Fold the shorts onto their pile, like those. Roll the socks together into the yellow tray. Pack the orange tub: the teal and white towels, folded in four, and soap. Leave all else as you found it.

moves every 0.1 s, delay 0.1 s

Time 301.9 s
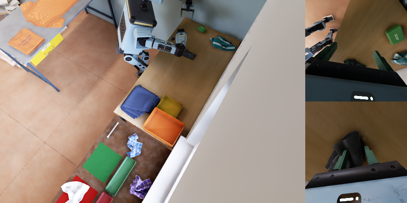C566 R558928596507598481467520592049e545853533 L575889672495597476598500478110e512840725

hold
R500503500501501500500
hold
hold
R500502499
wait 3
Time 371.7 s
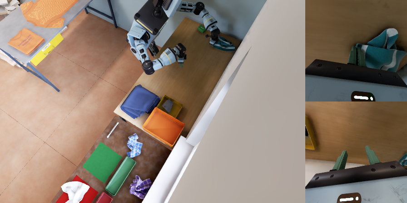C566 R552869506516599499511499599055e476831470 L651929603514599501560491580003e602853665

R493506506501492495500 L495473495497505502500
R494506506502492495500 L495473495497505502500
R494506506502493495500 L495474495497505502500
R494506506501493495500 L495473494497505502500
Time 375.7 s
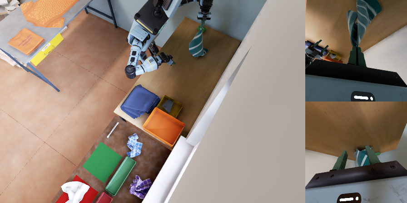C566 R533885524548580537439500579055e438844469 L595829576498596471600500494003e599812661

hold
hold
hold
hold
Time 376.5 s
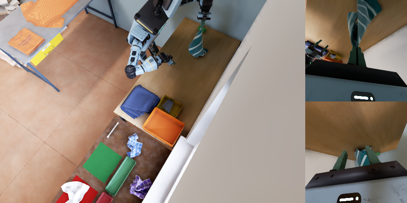C566 R533885524548580537439500579055e438844469 L595829576498596471600500494003e599812661

hold
hold
hold
hold
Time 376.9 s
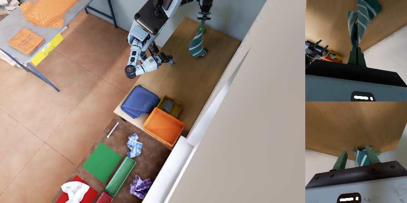C566 R533885524548580537439500579055e438844469 L595829576498596471600500494003e599812661

hold
hold
hold
L502489499500497503500
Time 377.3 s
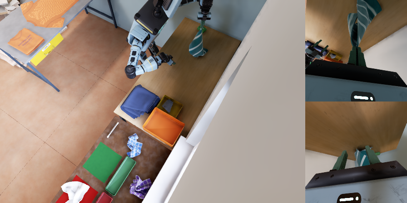C566 R533885524548580537439500579055e438844469 L595829576498596471600500494003e599812661

L503478497501493505500
R500500499 L503474496502491505500
L504475496502491505500
L504475497502491506500
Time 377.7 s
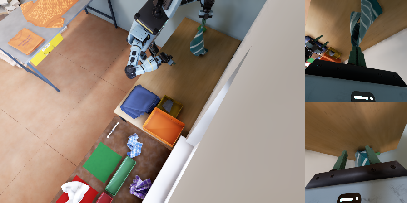C566 R533885524548580537439500579055e438844469 L597822575495596472600506503003e598808657

L504475497502491505500e490480490
L504475497501491505500e488476492
R499500500 L504474497501491505500e489480489
L504474496501491505500e489483486
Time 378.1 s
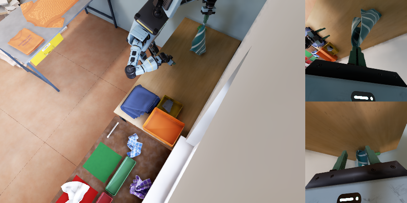C566 R533885524548580537439500579055e437844469 L598811573491596474598514516003e594800652

L504477496502490506500
L503486498502488507500
L502494500502486507500
L501498501502486507500
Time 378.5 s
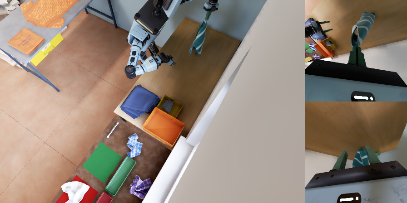C566 R533885524548580537439500579055e437844469 L600801572486596475592522532003e590794646

L500498500502485508500
L500499499502485508500
R500500500 L501499499501485508500
L501498500501485508500
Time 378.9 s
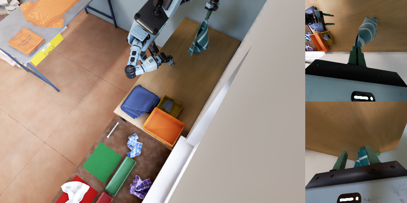C566 R533885524548580537439500579055e437844469 L600801572481595474580531552003e589794645

L501498500502485508500
L500498500502485508500
L500498499502486508500
L501498500502486508500e499498503
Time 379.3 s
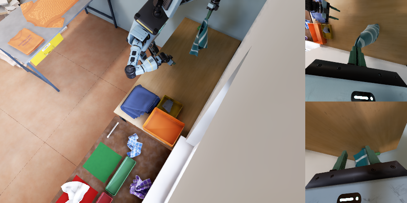C566 R533885524548580537439500579055e437844469 L600800572475593472561537570003e590794645

L501498500502485508500
L501497500501485508500
L501498499501485508500
L501498499502485508500
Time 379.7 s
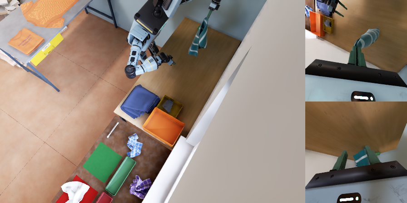C566 R533885524548580537439500579055e437844469 L601799572471590468539541582003e590794646

L500498499502485508500
L501498499502486508500
L501498499502486508500
L501498499502485508500
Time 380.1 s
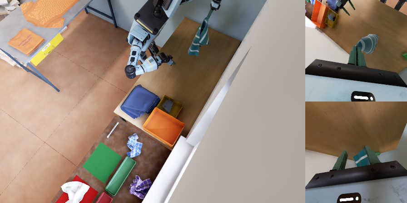C566 R533885524548580537439500579055e437844469 L601798571468588464515542590003e590794647

L501498500502485507500
L501498500501486507500
L501498499501486508500
L502498499502485508500
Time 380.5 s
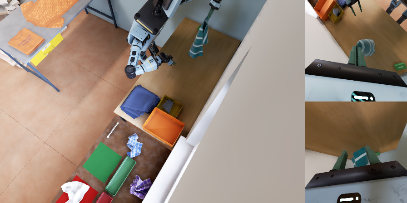C566 R533885524548580537439500579055e437844469 L601797571467585459489540591003e591795650

L502498499502486508500
L500498500501492505500
hold
L500500500
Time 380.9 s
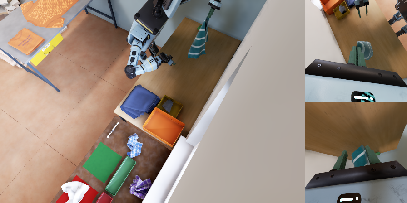C566 R533885524548580537439500579055e437844469 L602797571466583455469535588002e591795651

hold
L500500500500499500500
hold
hold
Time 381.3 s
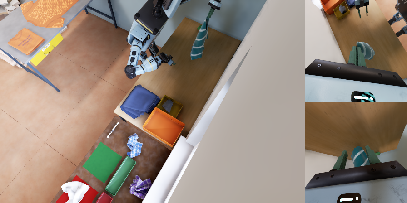C566 R533885524548580537439500579055e437844469 L602797570466583455468535588002e591795652

hold
hold
B496496500
B490490500
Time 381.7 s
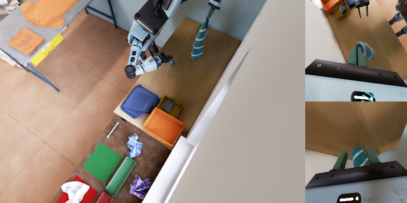C566 R533885524548580537439500579055e437844469 L602797571466583455468535588002e591795652

B483483500
B477477500
B472473500
B469469500
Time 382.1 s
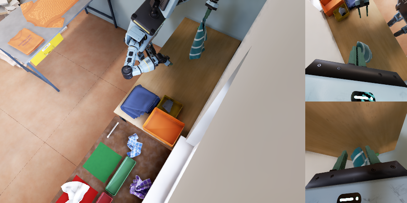C566 R524885522547580537439500579055e428844467 L593797568466583455468535588002e582795649

B467467500
B467467500
B468468500
B470470500
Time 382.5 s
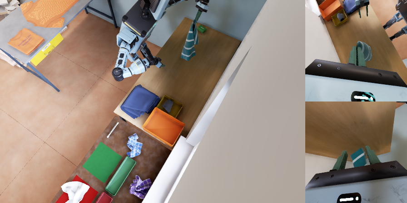C566 R504885517548580537439500579055e408844462 L573796564466583455468535588002e562795645

B474475500
B479480500
B486486500
B493493500
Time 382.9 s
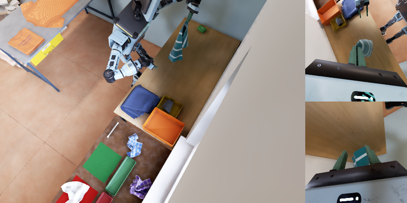C566 R487885513548580537439500579055e392844459 L556796560467583455468535588002e546795641

hold
hold
hold
hold
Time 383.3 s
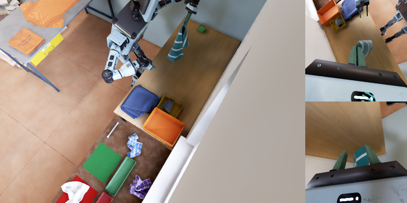C566 R486885513548580537439500579055e390844458 L555797560466583455468535588002e544795641

hold
hold
hold
hold
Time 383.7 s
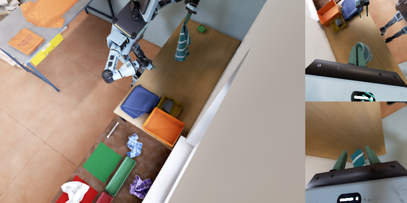C566 R485885513548580537439500579055e390844458 L554796559466583455468535588002e544795641

hold
hold
hold
hold
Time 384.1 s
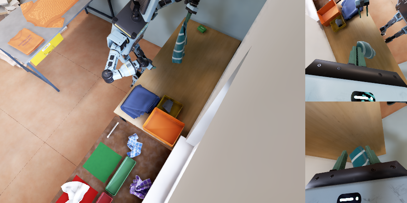C566 R485885513548580537439500579055e390844458 L554796559466583455468535588002e544795641

hold
hold
hold
hold
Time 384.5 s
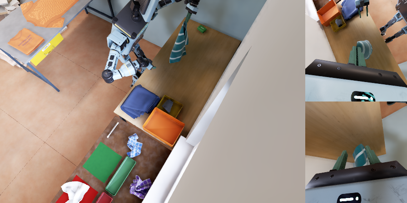C566 R485885513548580537439500579055e390844458 L554797559466583455468535588002e544795641

hold
hold
hold
hold
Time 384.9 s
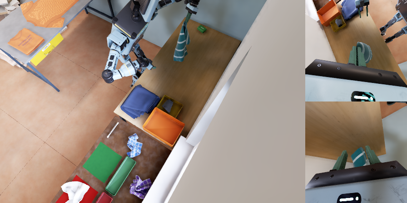C566 R485885513548580537439500579055e390844458 L554797559466583455468535588002e544795641

hold
hold
hold
hold
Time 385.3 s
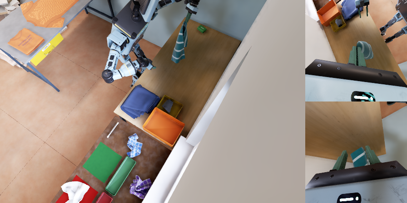C566 R485885513548580537439500579055e390844458 L554797559466583455468535588002e544795641

hold
hold
hold
hold
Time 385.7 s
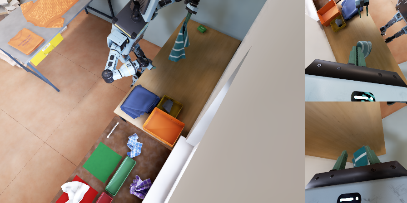C566 R485885513548580537439500579055e390844458 L554797559466583455468535588002e544795641

hold
hold
hold
hold
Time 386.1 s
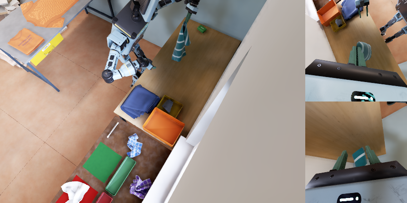C566 R485885513548580537439500579055e390844458 L554797559466583455468535588002e544795641

hold
hold
hold
hold
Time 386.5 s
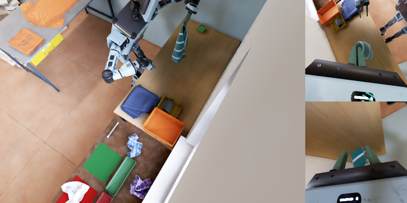C566 R485885513548580537439500579055e390844458 L554797559466583455468535588002e544795641

hold
hold
hold
hold
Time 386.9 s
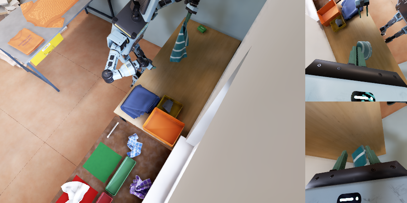C566 R485885513548580537439500579055e390844458 L554797559466583455468535588002e544795641

hold
hold
hold
hold
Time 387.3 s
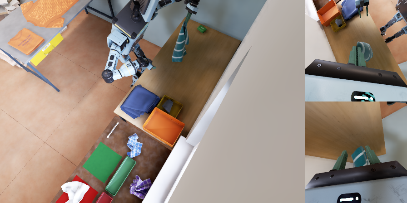C566 R485885513548580537439500579055e390844458 L554797559466583455468535588002e544795641

hold
hold
hold
hold
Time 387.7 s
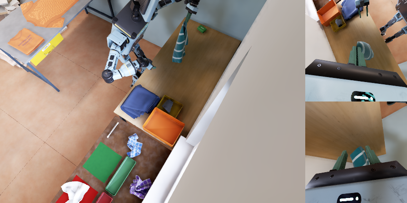C566 R485885513548580537439500579055e390844458 L554797559466583455468535588002e544795641

hold
hold
hold
hold
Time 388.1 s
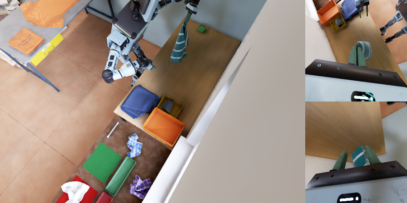C566 R485885513548580537439500579055e390844458 L554797559466583455468535588002e544795641

hold
hold
hold
hold
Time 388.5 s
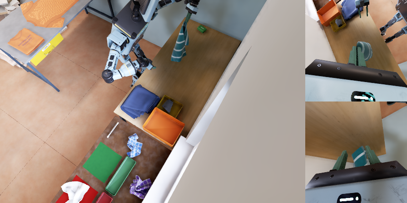C566 R485885513548580537439500579055e390844458 L554797559466583455468535588002e544795641

hold
hold
hold
hold
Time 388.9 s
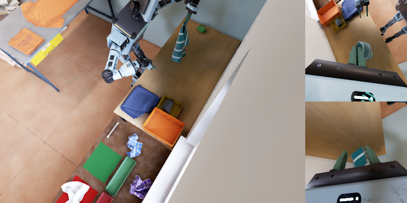C566 R485885513548580537439500579055e390844458 L554797559466583455468535588002e544795641

hold
hold
hold
hold
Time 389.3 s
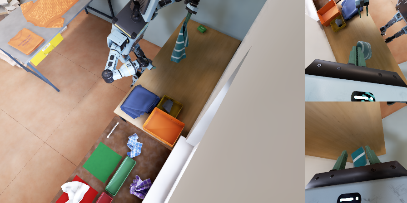C566 R485885513548580537439500579055e390844458 L554797559466583455468535588002e544795641

hold
hold
hold
hold
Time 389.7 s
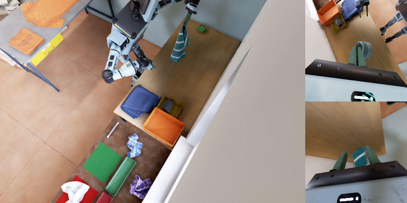C566 R485885513548580537439500579055e390844458 L554797559466583455468535588002e544795641

hold
hold
hold
hold
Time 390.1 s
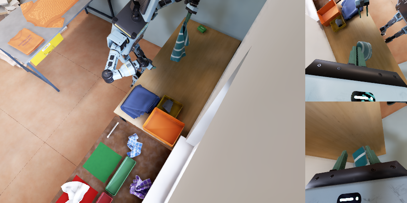C566 R485885513548580537439500579055e390844458 L554797559466583455468535588002e544795641

hold
hold
hold
hold
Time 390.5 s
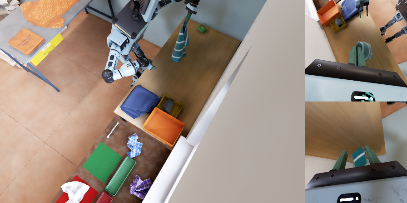C566 R485885513548580537439500579055e390844458 L554797559466583455468535588002e544795641

hold
hold
hold
hold
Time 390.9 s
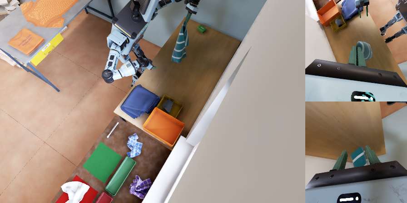C566 R485885513548580537439500579055e390844458 L554797559466583455468535588002e544795641

hold
hold
hold
hold
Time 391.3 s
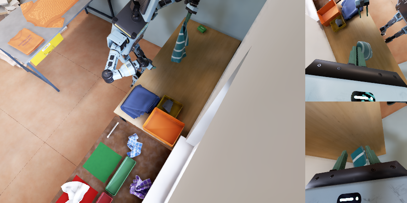C566 R485885513548580537439500579055e390844458 L554797559466583455468535588002e544795641

hold
hold
hold
hold
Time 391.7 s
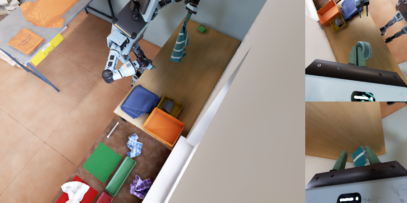C566 R485885513548580537439500579055e390844458 L554797559466583455468535588002e544795641

hold
hold
hold
hold
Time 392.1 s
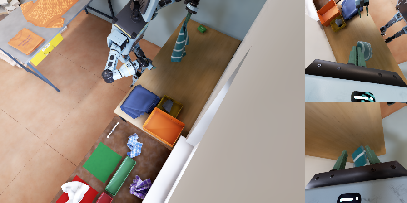C566 R485885513548580537439500579055e390844458 L554797559466583455468535588002e544795641

hold
hold
hold
hold
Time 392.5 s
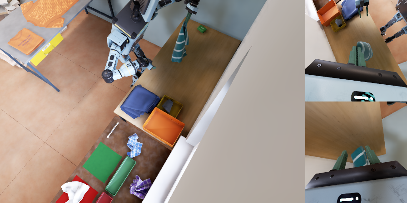C566 R485885513548580537439500579055e390844458 L554797559466583455468535588002e544795641

hold
hold
hold
hold
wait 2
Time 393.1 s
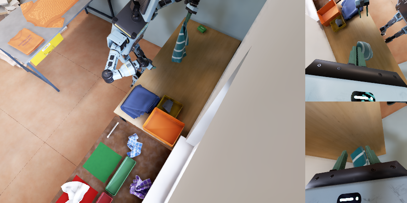C566 R485885513548580537439500579055e390844458 L554797559466583455468535588002e544795641

hold
hold
hold
hold
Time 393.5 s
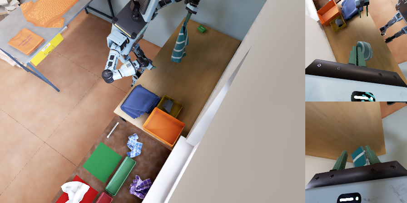C566 R485885513548580537439500579055e390844458 L554797559466583455468535588002e544795641

hold
hold
hold
hold
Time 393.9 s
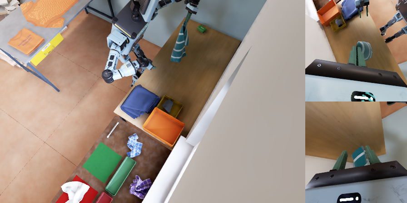C566 R485885513548580537439500579055e390844458 L554797559466583455468535588002e544795641

hold
hold
hold
hold
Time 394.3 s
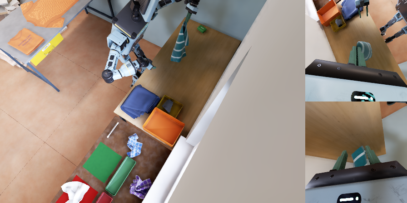C566 R485885513548580537439500579055e390844458 L554797559466583455468535588002e544795641

hold
hold
hold
hold
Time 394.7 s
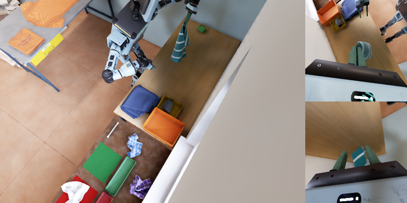C566 R485885513548580537439500579055e390844458 L554797559466583455468535588002e544795641

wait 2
R504502501501499499500 L500500500500501500500
R507503502 L500500500499502499500
R509504502502498498500 L500500500498504498500
R509504502502498498500 L500500500497506497500
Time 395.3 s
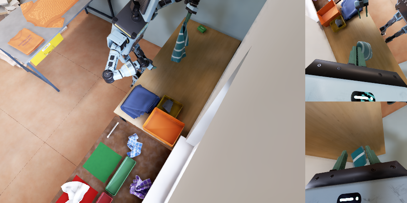C566 R487886513548579538438500578055e391844458 L554797559466583455470536588002e544795640

R509504502502498498500 L500500500497508495500
R509503502502498498500 L500500500496509494500
R508503502502498498500 L500500500496511494500
R508503502502498498500 L500500500495513493500
